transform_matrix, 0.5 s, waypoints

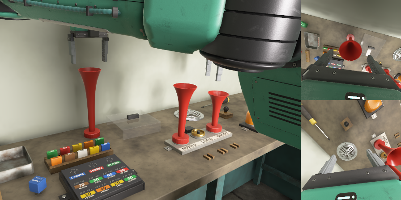R 606 -320 201, 1 0 -100, -92 39 -1, 93. L 698 208 287, 1 0 -100, 9 -100 0, 104. Base. Camera -103 508 412, 78 -55 -30, -56 -83 4
right matrix: -0.385 -0.923 0.007 0.606 -0.923 0.385 -0.001 -0.320 -0.002 -0.007 -1.000 0.201; gripper: 0.093
left matrix: 0.996 0.089 0.012 0.698 0.089 -0.996 -0.003 0.208 0.011 0.004 -1.000 0.287; gripper: 0.104
base: 0.000 0.000 0.000

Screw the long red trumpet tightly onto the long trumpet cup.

left matrix: 0.996 0.084 0.000 0.698 0.084 -0.996 -0.007 0.208 0.000 0.007 -1.000 0.238
